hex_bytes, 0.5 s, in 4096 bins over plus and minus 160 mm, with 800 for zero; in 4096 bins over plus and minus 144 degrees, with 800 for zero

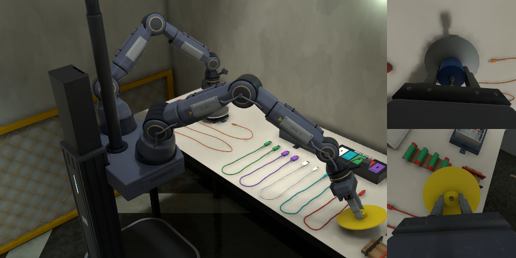R 473 906 987, 43 82 -37, -42 -18 -89, 35. L 46 914 1782, 0 100 0, 63 0 -78, 56. Base. Camera 1777, -3 51 86, 100 5 0

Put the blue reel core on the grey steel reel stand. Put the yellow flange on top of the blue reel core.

800800800800800800C557FF800837800800800439800800800
